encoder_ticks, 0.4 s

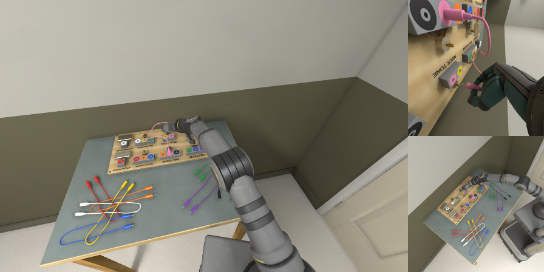R joints -37 58 -10 59 86 32 -155, 607 430 83, 72 27 -64, -31 95 5, 1, tips 13 28 90, 16 46 91, 5 37 53. Torso joints 540. Base. Camera 20 172 654, 69 10 -71, 15 -99 0
1628,2705,1937,2718,3027,2412,289,1,13,28,90,16,46,91,5,37,53,540,0,0,2048

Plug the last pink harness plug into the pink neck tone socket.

1633,2728,1951,2706,3042,2402,252,0,14,33,88,17,41,89,5,38,52,540,0,0,2048
